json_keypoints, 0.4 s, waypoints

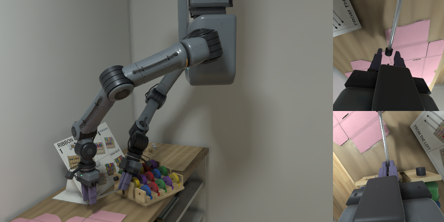R 383 76 71, 36 34 -87, 69 -72 0, 9. L 503 192 75, 0 0 -100, -69 72 1, 36. Base. Camera 205 1434 677, -2 -98 -20, -100 2 -3
{"right": {"points": [339.8, 35.2, 175.1, 372.7, 86.7, 70.7, 392.8, 65.8, 70.8]}, "left": {"points": [503.4, 191.9, 195.3, 483.4, 212.5, 75.5, 522.2, 172.2, 75.2]}, "base": [0.0, 0.0, 0.000]}

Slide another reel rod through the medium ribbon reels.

{"right": {"points": [339.1, 34.7, 174.6, 375.4, 83.3, 70.5, 389.2, 68.8, 70.5]}, "left": {"points": [502.8, 191.8, 189.0, 495.4, 199.5, 69.0, 509.3, 185.1, 68.9]}, "base": [0.1, 0.0, 0.000]}
